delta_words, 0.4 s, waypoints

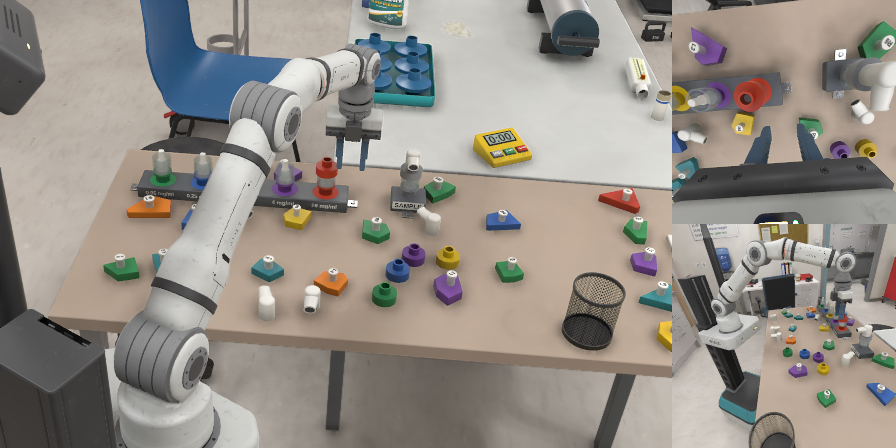R 83 971 1584, 0 100 1, 100 0 -6, 36. Base. Camera 1109, 3 58 81, 100 -5 0

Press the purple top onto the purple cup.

R right 111 down 39 near 117 tipaway 0 close 1 B500500500
